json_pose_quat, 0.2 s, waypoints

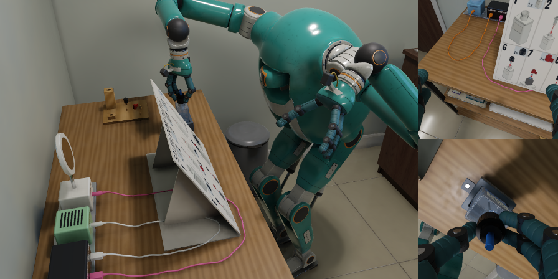R 449 -119 926, 0 -1 -100, 41 -91 1, 22, tips 0 -19 145, 12 20 146, -12 21 146. L 393 435 1056, 79 4 -61, 3 -100 -3, 126, tips 0 75 145, 12 -74 147, -12 -74 147. Base. Camera 932 1006 1542, -39 -74 -55, -88 47 -2
{"right": {"position": [0.449, -0.119, 0.926], "rotation": [0.007, 0.977, 0.212, -0.001], "gripper": 0.022, "thumb": [0.000, -0.019, 0.145], "index": [0.012, 0.020, 0.146], "middle": [-0.012, 0.021, 0.146]}, "left": {"position": [0.393, 0.435, 1.056], "rotation": [0.019, -0.896, -0.006, -0.443], "gripper": 0.126, "thumb": [0.000, 0.075, 0.145], "index": [0.012, -0.074, 0.147], "middle": [-0.012, -0.074, 0.147]}, "base": [0.000, 0.000, 0.000]}

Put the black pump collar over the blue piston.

{"right": {"position": [0.449, -0.119, 0.923], "rotation": [0.004, 0.999, 0.047, -0.005], "gripper": 0.007, "thumb": [0.000, -0.007, 0.141], "index": [0.012, 0.010, 0.143], "middle": [-0.012, 0.011, 0.143]}, "left": {"position": [0.393, 0.434, 1.056]}}
